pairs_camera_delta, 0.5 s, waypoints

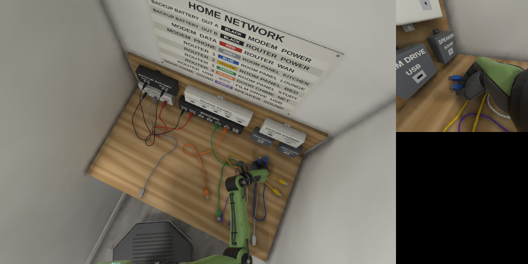R 290 149 1265, 16 -39 91, 97 22 -8, 3, tips 16 34 124, 16 60 125, 6 44 67, -10 41 59. Base. Camera 2063, -1 -31 -95

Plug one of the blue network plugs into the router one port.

position x=-12 y=+3 z=-50 rotation rx=+5.0 ry=+2.6 rz=+0.1 grip=-3 thumb thumb_x=+1 thumb_y=+13 thumb_z=-4 index index_x=+2 index_y=-13 index_z=-5 middle middle_x=+0 middle_y=+1 middle_z=-5 ring ring_x=+0 ring_y=+2 ring_z=-3 | base forward=+0 left=+0 turn_left=+0.0
